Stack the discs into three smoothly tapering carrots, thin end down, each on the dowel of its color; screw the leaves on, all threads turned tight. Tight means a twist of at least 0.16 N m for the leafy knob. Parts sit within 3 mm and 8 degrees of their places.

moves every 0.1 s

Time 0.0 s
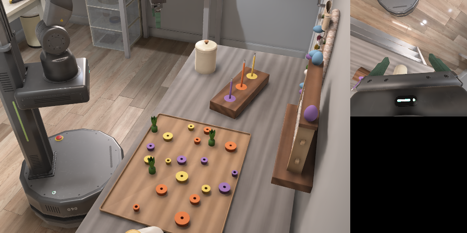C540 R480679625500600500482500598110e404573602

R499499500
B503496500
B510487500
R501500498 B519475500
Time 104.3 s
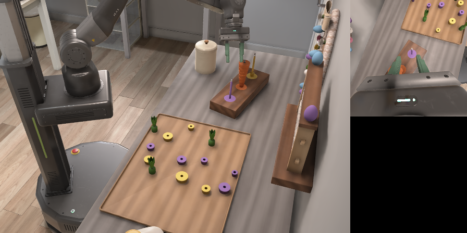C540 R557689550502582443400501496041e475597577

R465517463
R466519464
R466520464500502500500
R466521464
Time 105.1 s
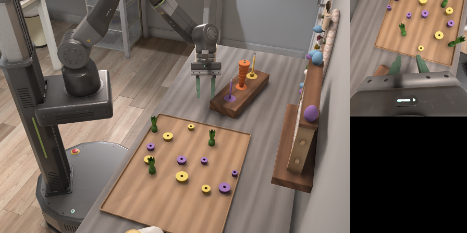C540 R527708517500582443400500501041e470590561

R468524467500502500500
R475526474
R483526482
R489522490
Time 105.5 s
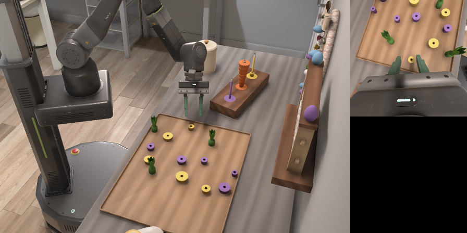C540 R517720506499582443400500503041e473593552

R494515495
R497508499
hold
hold
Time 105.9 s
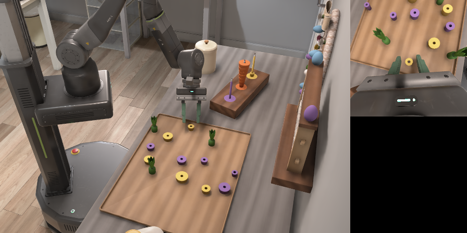C540 R515724504499582443400500503041e476596550

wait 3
R500499501
hold
hold
R499499501
hold
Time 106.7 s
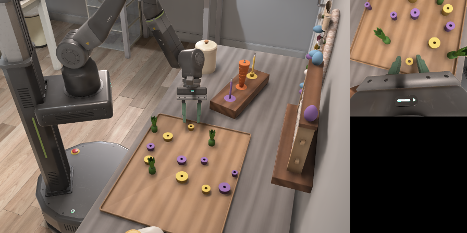C540 R515724505499582443400500503041e476596551

hold
R499503501
R498508501
R498513501
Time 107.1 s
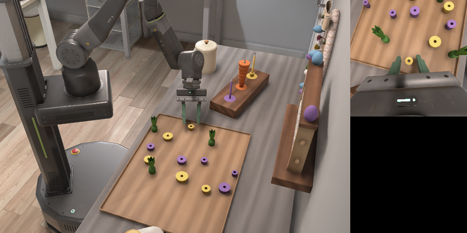C540 R515727505498582443400500503041e477597550

R499515500
R500513500
R499509500
hold
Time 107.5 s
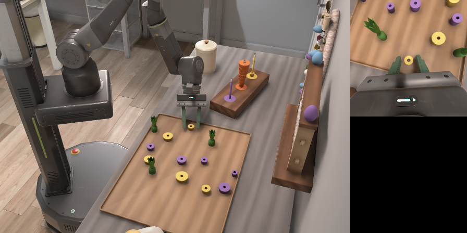C540 R515732505498582443400500503041e481601549

hold
hold
R500500501500500500460
hold
R499499500
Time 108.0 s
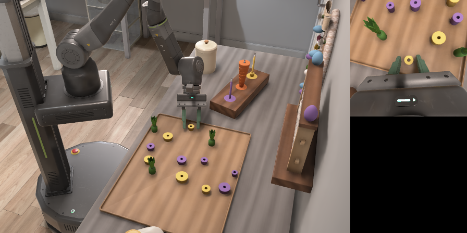C540 R515732505498582443400500503041e481601549

hold
hold
hold
hold
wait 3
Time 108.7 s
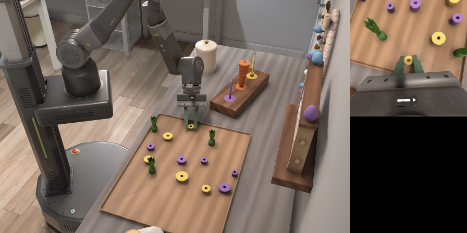C540 R515732505498582443400500503023e481601549

R499489501
R500477502
R503465505
R509460510
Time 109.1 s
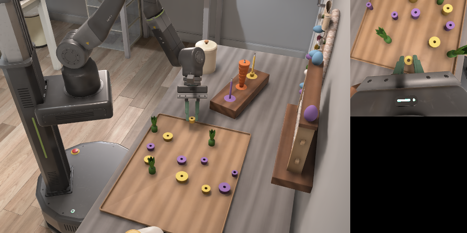C540 R517721506499582443400500503023e475595552

R518463521
R527469531499499500500
R531473536
R532475536500499500500
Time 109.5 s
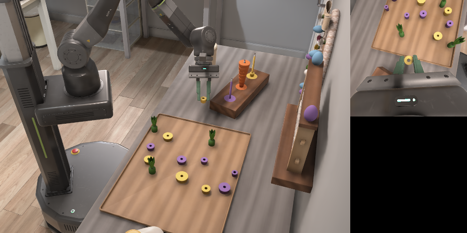C540 R527709518499582442400500502023e470590561

R533476536500498500500
R533477536500498500500
R533477536
R533477536500499500500
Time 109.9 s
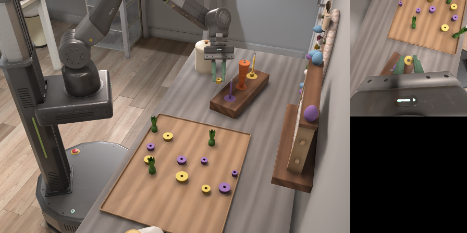C540 R544697536500582442400500499023e472592570

R533478537500498500500
R533479537
R533481537500498500500
R534482537
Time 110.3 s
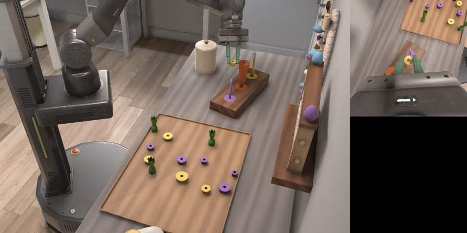C540 R559688553501582442400499497023e476597578

R535486538500498499500
R536490539
R536493539500498500500
R535497538
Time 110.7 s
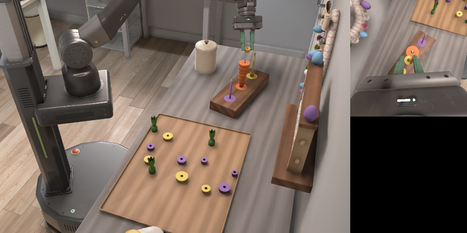C540 R575684571503582442400499494023e485610587

R530505532500499499500
R523511525500499499500
R514513515
R506512507
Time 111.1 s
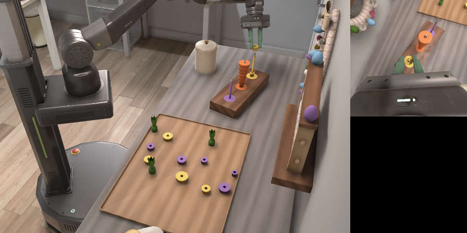C540 R584689580504582442400500493023e493626594

R501507501
hold
hold
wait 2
R499499500
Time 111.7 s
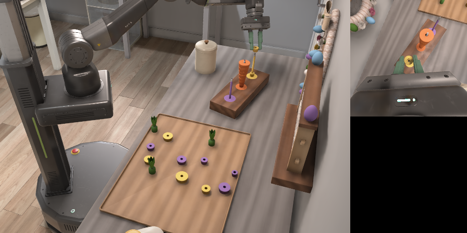C540 R584691581504582442400500493023e494627594

R500500500
R500502499
R500504498
R499507498
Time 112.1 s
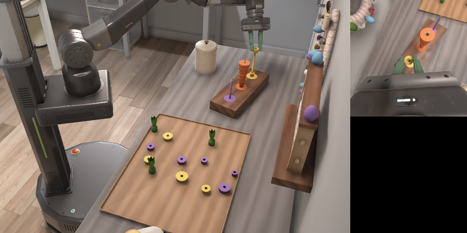C540 R585692580504582442400500493023e494628594

R499511499
R499514500
R499520500
R499526500
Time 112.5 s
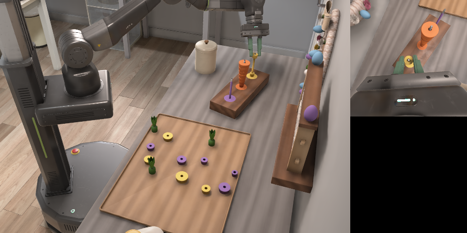C540 R585700580504582442400500493023e495630595

R499531499
R499532500
R499530500
R499522500
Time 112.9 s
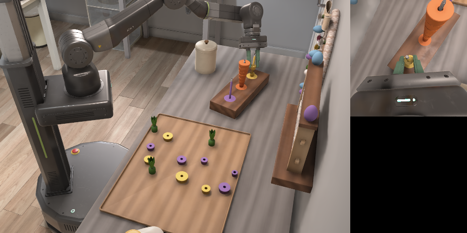C540 R585714580504582442400500493023e497636595

R499515499
R499508499
R500503499500499500522
hold
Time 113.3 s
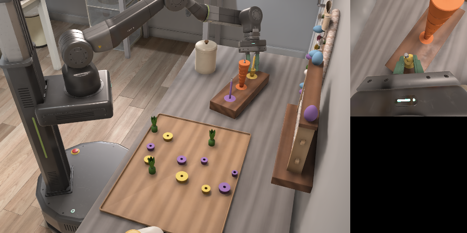C540 R585717580504582442400500492023e498638596

hold
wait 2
R499499500
hold
hold
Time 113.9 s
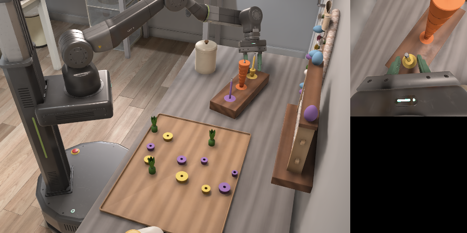C540 R585717580504582442400500492045e498638596

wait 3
R498499498
hold
R499499499
hold
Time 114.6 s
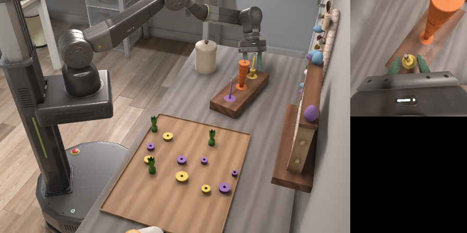C540 R585717580504582442400500492045e498637596

hold
R499489499
R499477499
R499464499
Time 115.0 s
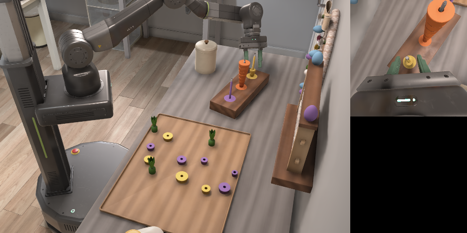C540 R585711580504582442400500492045e497635595

R498457499
R497452493500502500500
R493453485500503500500
R487465471500505500500
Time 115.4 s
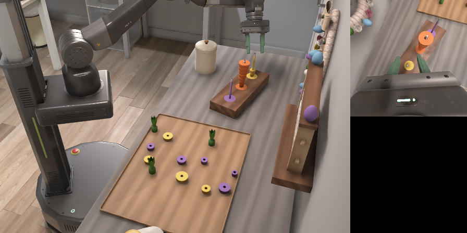C540 R583691575503582443400500495045e494625592

R482478458500507500500
R480489451500507500500
R479496450500508500500
R478502451500508500500
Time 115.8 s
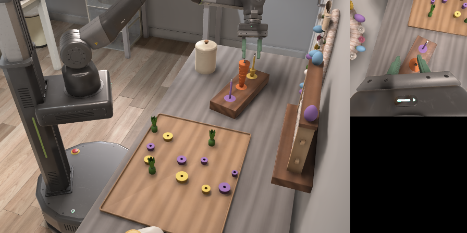C540 R574687554496582443400500507045e489613581

R479507451500508500500
R479510451500508500500
R479511452500508500500
R479510452500508500500
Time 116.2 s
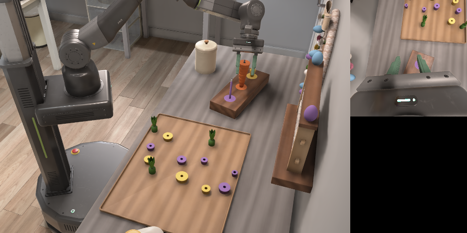C540 R565692532489582444402500519045e487608570

R480511452500508500500
R480511452500508500500
R479510452500507500500
R479510452499507500500
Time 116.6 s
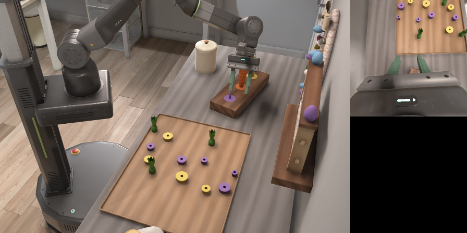C540 R558696513483582446404500529045e487606559

R479511453499508500500
R479512453500508500500
R479511453500508500500
R479510453500508500500
